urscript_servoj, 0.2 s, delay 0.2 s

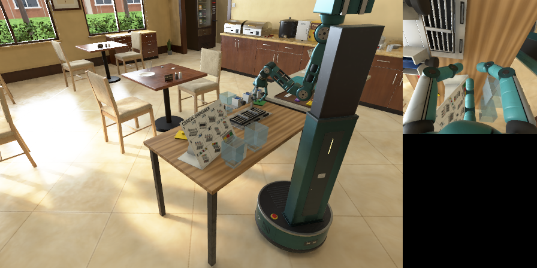R joints -44 1 122 -18 -87 -149, 344 227 975, -3 9 -100, -99 -17 1, 32, tips 0 -24 153, 21 12 153, -22 12 153. Torso joints 798. Base. Camera -1121 879 1613, 85 -14 -51, -18 -98 -2
servoj([-0.7702, 0.0199, 2.1305, -0.3066, -1.5226, -2.5927])
rq_move(199)
set_thumb([0.000, -0.024, 0.153])
set_index([0.021, 0.012, 0.153])
set_middle([-0.022, 0.012, 0.153])
set_torso([0.798])
set_base([0.000, 0.000, 0.0000])

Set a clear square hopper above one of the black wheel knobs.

servoj([-1.2019, -0.0049, 2.1616, -0.4256, -1.5906, -2.5499])
rq_move(200)
set_thumb([0.000, -0.023, 0.153])
set_middle([-0.021, 0.012, 0.152])
set_base([0.000, 0.000, -0.0004])
